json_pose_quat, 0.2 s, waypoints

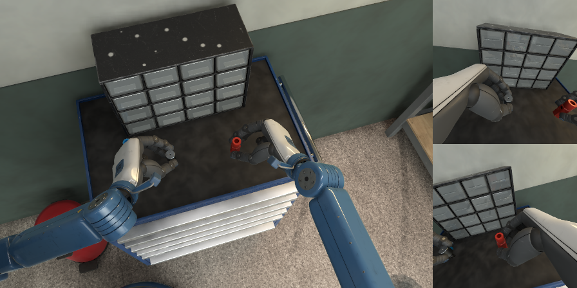R 706 159 1079, -43 57 -70, 80 60 0, 16, tips 21 45 176, 35 81 178, 9 84 178, -14 60 80, -31 60 72. L 543 264 1092, 64 -13 -75, -22 -98 -2, 17, tips 21 -46 176, 35 -85 178, 9 -84 178, -14 -59 80, -31 -59 73. Camera 380 -92 1968, 29 30 -91, 72 -69 0
{"right": {"position": [0.706, 0.159, 1.079], "rotation": [0.348, -0.413, -0.823, -0.173], "gripper": 0.016, "thumb": [0.021, 0.045, 0.176], "index": [0.035, 0.081, 0.178], "middle": [0.009, 0.084, 0.178], "ring": [-0.014, 0.060, 0.080], "little": [-0.031, 0.060, 0.072]}, "left": {"position": [0.543, 0.264, 1.092], "rotation": [0.031, 0.931, -0.105, 0.349], "gripper": 0.017, "thumb": [0.021, -0.046, 0.176], "index": [0.035, -0.085, 0.178], "middle": [0.009, -0.084, 0.178], "ring": [-0.014, -0.059, 0.080], "little": [-0.031, -0.059, 0.073]}}

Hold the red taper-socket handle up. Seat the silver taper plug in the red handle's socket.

{"right": {"position": [0.710, 0.161, 1.085], "rotation": [0.349, -0.412, -0.824, -0.175], "gripper": 0.002, "thumb": [0.025, 0.083, 0.161], "index": [0.030, 0.061, 0.170], "middle": [0.008, 0.066, 0.170], "ring": [-0.014, 0.061, 0.079]}, "left": {"position": [0.575, 0.250, 1.114], "rotation": [0.053, 0.922, -0.157, 0.349], "gripper": 0.002, "thumb": [0.026, -0.084, 0.161], "index": [0.031, -0.064, 0.170], "middle": [0.008, -0.067, 0.169], "ring": [-0.015, -0.060, 0.080], "little": [-0.031, -0.060, 0.072]}}
